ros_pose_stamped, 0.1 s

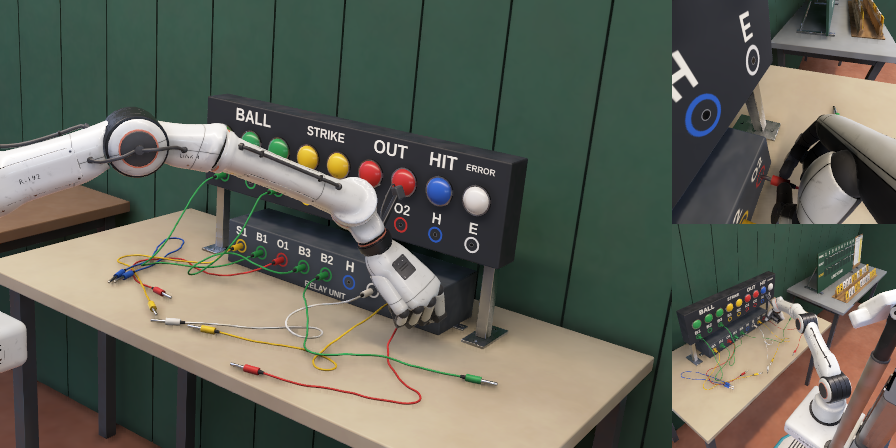R 818 -466 44, 49 24 -84, -1 -96 -28, 0, tips 21 50 154, 27 78 157, 9 64 89, -15 61 79, -32 60 72. Base. Camera -638 -1308 755, 77 56 -30, 60 -80 7
pose: {position: {x: 0.8179, y: -0.4662, z: 0.0443}, orientation: {x: -0.958, y: 0.041, z: -0.251, w: 0.135}}
gripper: {position: 0.0000}
thumb: {thumb_x: 0.0213, thumb_y: 0.0500, thumb_z: 0.1543}
index: {index_x: 0.0266, index_y: 0.0776, index_z: 0.1572}
middle: {middle_x: 0.0092, middle_y: 0.0636, middle_z: 0.0891}
ring: {ring_x: -0.0148, ring_y: 0.0615, ring_z: 0.0789}
little: {little_x: -0.0316, little_y: 0.0597, little_z: 0.0719}
base: {forward: 0.0000, left: 0.0000, turn_left: 0.000}

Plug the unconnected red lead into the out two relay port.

pose: {position: {x: 0.8216, y: -0.4661, z: 0.0440}, orientation: {x: -0.958, y: 0.041, z: -0.251, w: 0.135}}
thumb: {thumb_x: 0.0223, thumb_y: 0.0580, thumb_z: 0.1503}
index: {index_x: 0.0276, index_y: 0.0676, index_z: 0.1512}
middle: {middle_x: 0.0092, middle_y: 0.0642, middle_z: 0.0887}
ring: {ring_x: -0.0148, ring_y: 0.0615, ring_z: 0.0799}
little: {little_x: -0.0304, little_y: 0.0594, little_z: 0.0721}
base: {forward: 0.0002, left: 0.0000, turn_left: 0.000}
